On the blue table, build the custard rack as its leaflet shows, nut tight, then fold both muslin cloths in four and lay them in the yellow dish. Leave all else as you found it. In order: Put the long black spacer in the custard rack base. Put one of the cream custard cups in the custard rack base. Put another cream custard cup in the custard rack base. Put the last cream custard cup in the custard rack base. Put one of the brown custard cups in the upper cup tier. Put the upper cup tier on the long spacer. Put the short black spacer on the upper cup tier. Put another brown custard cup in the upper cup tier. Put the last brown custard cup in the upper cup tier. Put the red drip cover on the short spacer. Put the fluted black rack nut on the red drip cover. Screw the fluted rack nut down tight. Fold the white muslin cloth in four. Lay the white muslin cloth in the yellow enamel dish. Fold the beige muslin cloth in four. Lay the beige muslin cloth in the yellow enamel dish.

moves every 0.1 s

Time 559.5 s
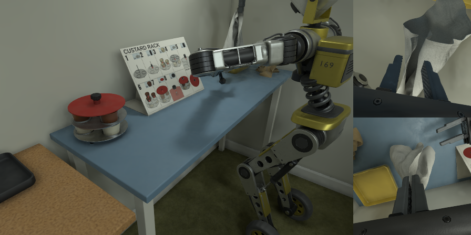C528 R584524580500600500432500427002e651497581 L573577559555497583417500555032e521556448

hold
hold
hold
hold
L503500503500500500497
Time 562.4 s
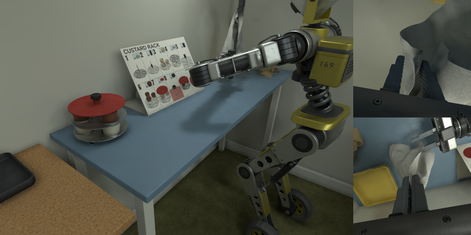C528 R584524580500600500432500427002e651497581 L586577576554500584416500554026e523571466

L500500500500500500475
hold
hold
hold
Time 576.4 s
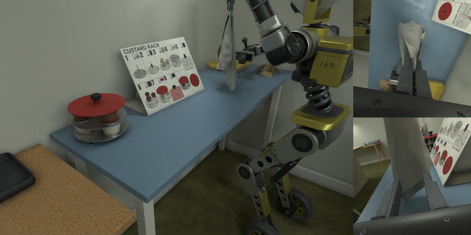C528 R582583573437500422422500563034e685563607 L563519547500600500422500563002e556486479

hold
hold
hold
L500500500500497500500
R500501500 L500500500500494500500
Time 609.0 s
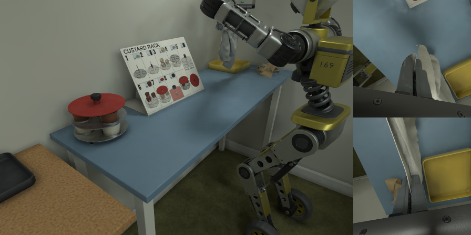C528 R593541603500600499422500563002e663496586 L553542554503600508489492599002e534511484

L500500500502515500500
L500500500502515500500
L501500500501515500500
L501500500501516500500e499501499
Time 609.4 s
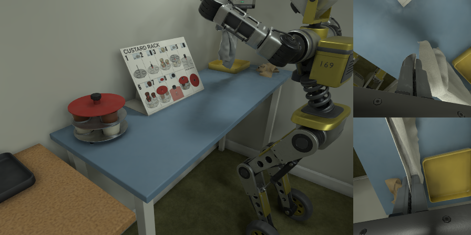C528 R593542603500600499422500563002e663496586 L554542554506599510515489598002e532513484

L500500500502516500500
L500499500502515500500
L500500500502515501500
L500500500503515501500
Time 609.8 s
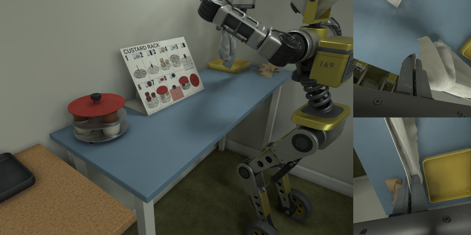C528 R593542603500600499422500563002e663496586 L554542555508599512537486592002e532514484

L499500499504514501500
L498500499505514502500
L498500499506514502500
L498500498506514502500
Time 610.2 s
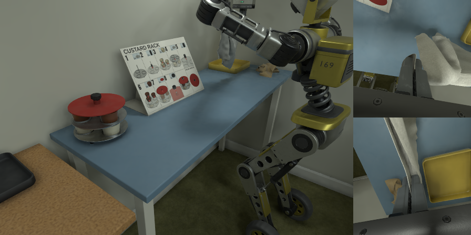C528 R593541603500600499422500563002e662496586 L554542555509598518556480580002e530516481

L498501498505514502500
L498501498505514502500
L498500498505515502500
L498500498505515502500
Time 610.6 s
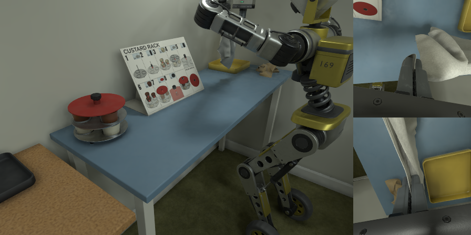C528 R593541603500600499422500563002e662496586 L553542555512596524573475564002e527519479

L498500498505514502500
L498500498506514502500e496505491
L497500497505514502500
L497501496505514502500
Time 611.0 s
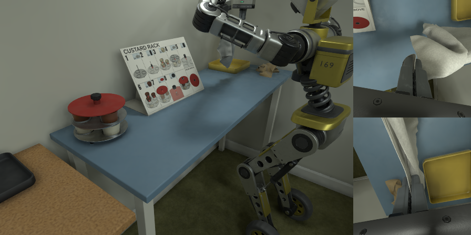C528 R593541603500600499422500563002e662496586 L553542555515594530585472545002e526521476

L498501497505514502500
L497500496505515502500
L497500496505515502500
L497500496505514502500
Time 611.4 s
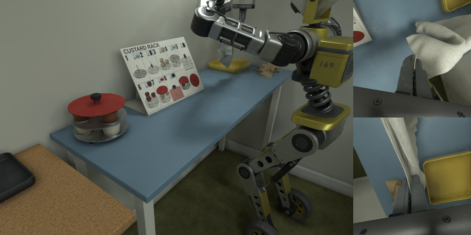C528 R593541602499600498422501563002e662496586 L553542555521591536593470523002e524525474

L496500495504515503500
L496500494504515503500
L496501494504515503500
L496500494504515503500e498504493
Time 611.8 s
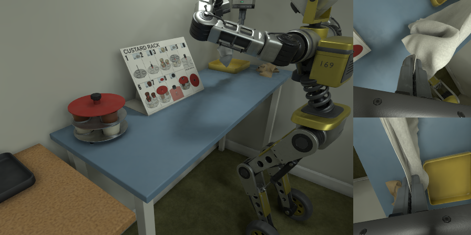C528 R592541602499600498422501562002e662496586 L554542555526588539596472500002e523528472

L496500493503514502500
L495501493503512502500
L495501493502509502500
L495500493500507502500
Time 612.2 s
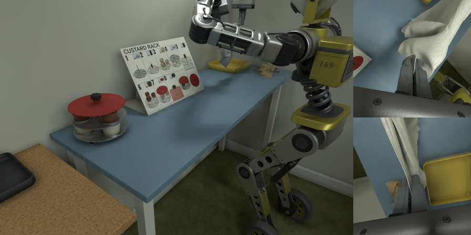C528 R592542601499600498422501562002e662496586 L554542554531585541595474483002e522530471

hold
hold
hold
hold
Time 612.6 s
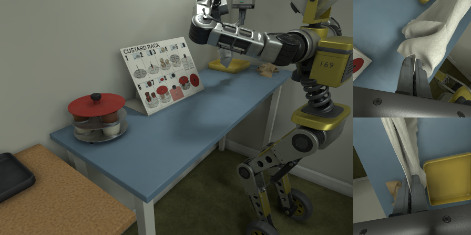C528 R592542601499600498422501562002e662496586 L554541554532585541594474480002e522531471

hold
hold
hold
hold
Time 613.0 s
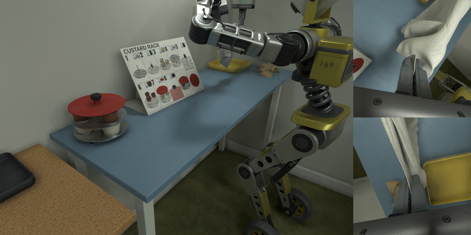C528 R592542601499600498422501562002e662496586 L554541554532585541594474480002e522531471

hold
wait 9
L495501494496497501500
L495501494494492501500
L496501495492489501500
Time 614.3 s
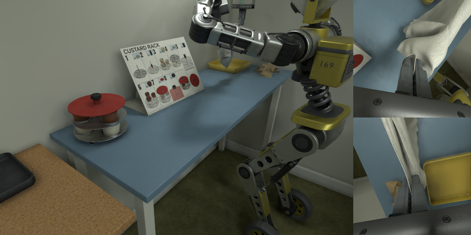C528 R592542601499600498422501562002e662496586 L554542554530586541595473487002e522530471

R505500508502501499500 L496501495491486500500
L495501496490484500500
R504500507 L496501496490483500500
L497500496491483499500
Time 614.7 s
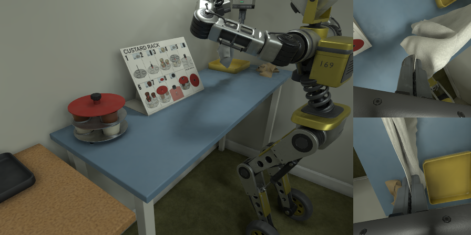C528 R593542602500600499422500562002e662496586 L553542554522591536595471516002e524526473

L497501496491483499500
L497501497491483499500e505488504
L497501498491483499500
L498500498491483499500
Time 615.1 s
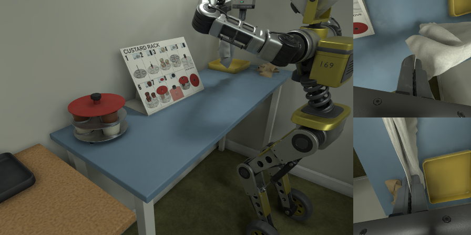C528 R593542603500600499422500563002e662496586 L553542554516594530587472542002e525522475

L499500498491483500500
L499500498491482500500
L499500498492482499500
L499500498492483499500
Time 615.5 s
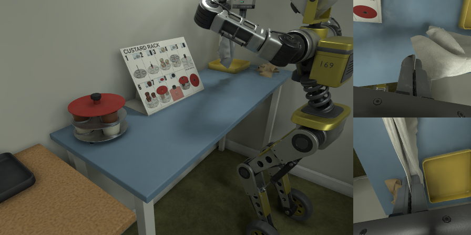C528 R593542603500600500422500563002e662496586 L553542554510597523573477565002e528519479

L499500499492482499500
L500500499492482498500
L501500499492482498500
L501500500492482499500
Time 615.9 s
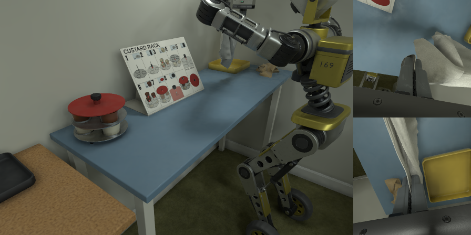C528 R593542603500600500422500563002e663496586 L554542554508599513552484584002e530516482

L501500500493483499500e507490507
L501500500495483499500
L500500500497482500500
L499500500498481500500
